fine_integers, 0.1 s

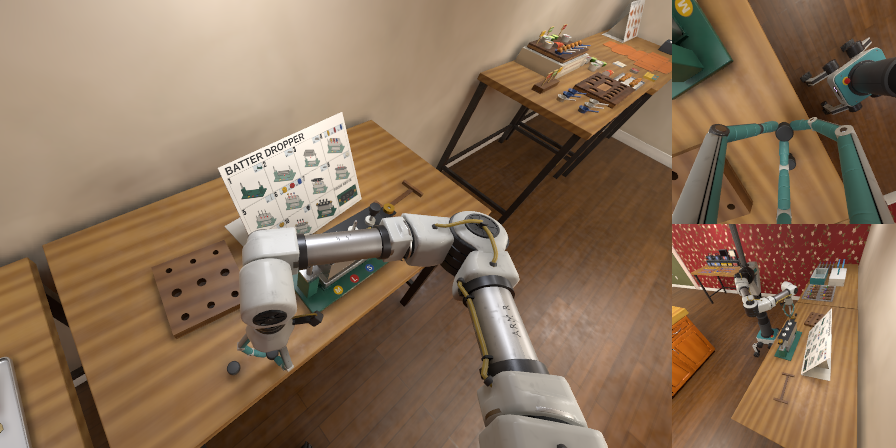R 429 -205 920, 0 0 -100, -39 92 0, 21, tips 0 -16 198, 15 8 198, -16 9 199. Base. Camera 266 -92 1627, 34 -53 -78, -73 -67 13
42884,-20467,91995,-6310,30746,-12,2118,0,-1582,19800,1473,840,19830,-1569,921,19855,0,0,0

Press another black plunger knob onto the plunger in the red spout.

43572,-24533,98128,-6315,30766,-5,658,0,-47,19279,-516,-316,19061,530,-359,18965,5,2,3
